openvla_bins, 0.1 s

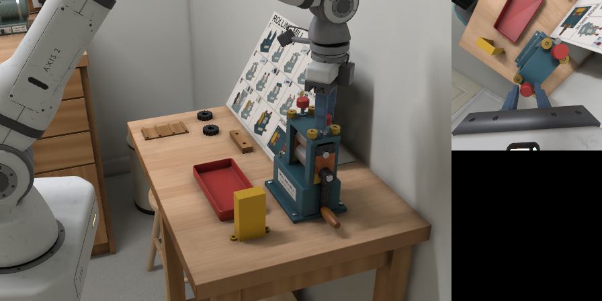R 188 -61 1062, 3 87 49, 47 -45 76, 32. Base. Camera 1551, -3 -87 -49

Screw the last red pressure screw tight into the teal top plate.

128 128 128 127 102 113 0 128 128 128
